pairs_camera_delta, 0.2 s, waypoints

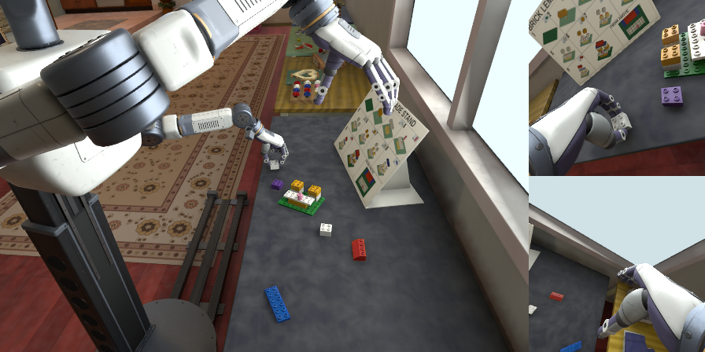R 153 -131 605, 6 82 57, 95 13 -28, 96, tips 15 -12 123, 21 106 124, 4 106 125, -13 107 122, -28 104 102. L 38 -51 1307, 5 82 57, -99 10 -5, 25, tips 15 -26 124, 23 -66 125, 6 -66 125, -10 -40 62, -21 -40 56. Base. Camera 734, -6 -82 -57

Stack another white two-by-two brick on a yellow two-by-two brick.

R: position x=+0 y=+0 z=+0 | L: position x=+19 y=+2 z=-50 rotation rx=+0.3 ry=+8.3 rz=+5.2 grip=-15 thumb thumb_x=+4 thumb_y=-33 thumb_z=-13 index index_x=-2 index_y=+18 index_z=-6 middle middle_x=-1 middle_y=+15 middle_z=-7 ring ring_x=+0 ring_y=+0 ring_z=-3 little little_x=+0 little_y=+0 little_z=-1 | base forward=+0 left=+0 turn_left=+0.0
